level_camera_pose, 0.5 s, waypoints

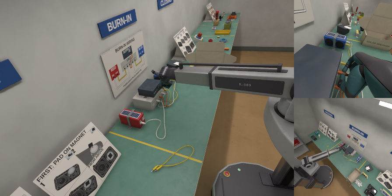R 8 677 1047, -44 89 13, 58 17 80, 0, tips 17 38 105, 19 55 103, 7 32 69, -8 29 64, -17 31 56. Base. Camera 785, -9 58 81, 99 15 0
R502669512456589513558517580000t500500500i500500500m500500500r500500500l500500500 B500500500

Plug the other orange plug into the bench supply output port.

R504665511456589513558517580000t500498500i500503501r500500499l501500501 B500499500
